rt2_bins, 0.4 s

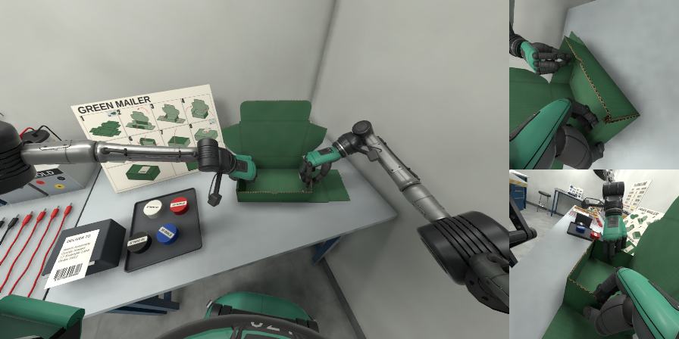R 504 -116 42, -30 17 -94, -10 97 21, 0, tips 19 39 123, 22 51 126, 5 48 122, -10 40 59, -19 31 64. L 493 119 43, 43 29 -86, -24 95 20, 18, tips 15 -33 123, 23 -67 125, 6 -65 125, -10 -41 62, -21 -40 56. Base. Head 8 42. Camera 126 12 511, 66 10 -74, 14 -99 -1

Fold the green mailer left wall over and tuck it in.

0 128 128 128 128 128 128 255 128 128 128 128 128 128 128 128 128 128 128 128 128 129 131 127 130 128 118 125 122 254 129 124 127 128 131 128 127 132 127 128 128 126 128 128 126 128 128 128 128 128
